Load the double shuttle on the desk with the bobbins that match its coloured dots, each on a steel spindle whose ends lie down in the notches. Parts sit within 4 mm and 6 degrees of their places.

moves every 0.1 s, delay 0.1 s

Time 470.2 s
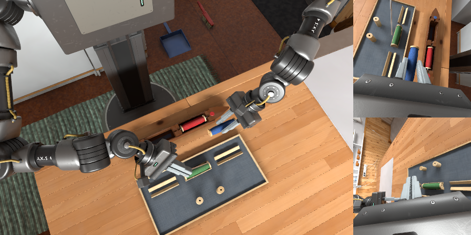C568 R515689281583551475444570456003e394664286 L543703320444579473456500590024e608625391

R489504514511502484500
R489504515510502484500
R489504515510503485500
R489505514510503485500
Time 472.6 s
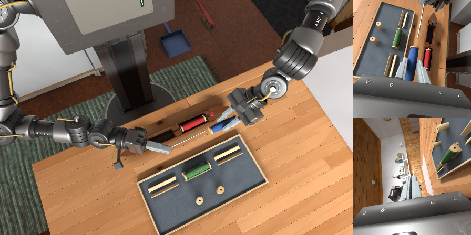C568 R501693298597500475500600500003e370692318 L542696321445579473456500590024e608621392

L493495497
L493500497
L493501496
L493501496
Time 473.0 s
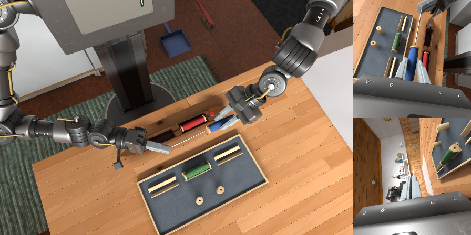C568 R501693298597500475500600500003e370692318 L540692320444578473456500590024e608619390

L493501497
L494501497
hold
hold
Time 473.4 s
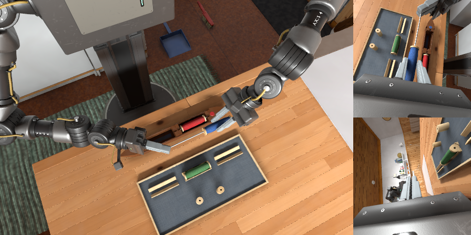C568 R501693298597500475500600500003e370692318 L537692318444578473456500590024e607620388

hold
L495501498
L488501494
L479501490
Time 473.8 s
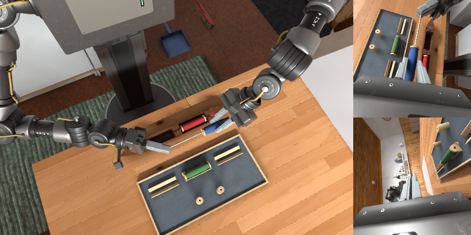C568 R501693298597500475500600500003e370692318 L535692317444578473456500590024e607620387

L473500486
L470500484
L469501484
L468501485
